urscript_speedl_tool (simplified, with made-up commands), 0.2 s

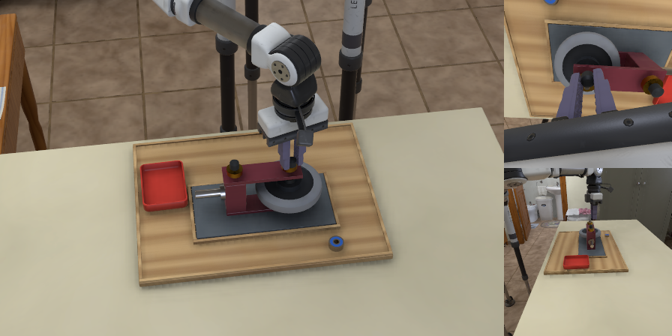R 58 1068 1032, 0 100 0, -91 0 -40, 16. Base. Camera 1227, -1 73 69, 100 1 0

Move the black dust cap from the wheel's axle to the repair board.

speedl(in_tool([0.172, 0.046, 0.159, -0.02, 0.02, 0.57]), a=5)
rq_move(255)
set_base([0.000, 0.000, 0.00])
